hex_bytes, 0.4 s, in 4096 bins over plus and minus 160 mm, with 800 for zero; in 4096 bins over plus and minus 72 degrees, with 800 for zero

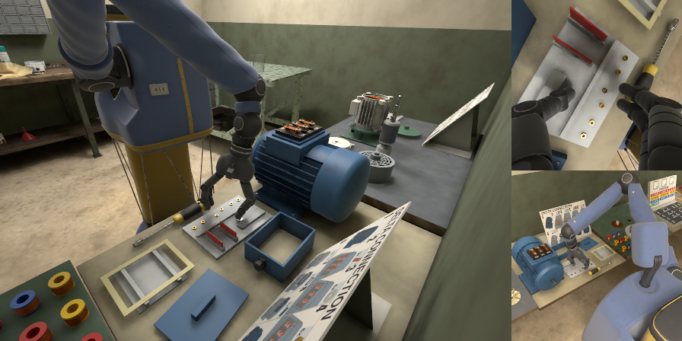R -85 490 605, -26 95 -18, -94 -21 26, 74, tips 0 -49 176, 15 47 178, -15 48 178. Camera 534, 1 51 86, 100 -2 0

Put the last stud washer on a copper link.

8F984B84E800800800837800800800800800800800800800
